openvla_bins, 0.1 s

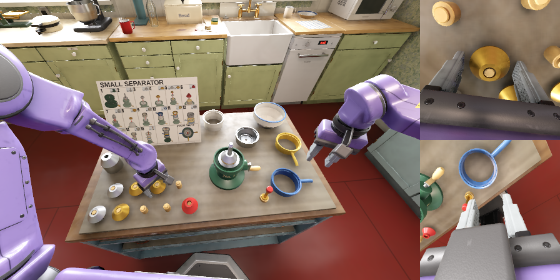R 324 54 489, 0 65 76, 91 31 -27, 40. L -205 179 645, 0 64 76, -64 59 -50, 75. Base. Camera 642, 0 -65 -76

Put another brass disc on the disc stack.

128 128 128 128 128 128 107 128 128 128 128 128 128 128 128 128 128
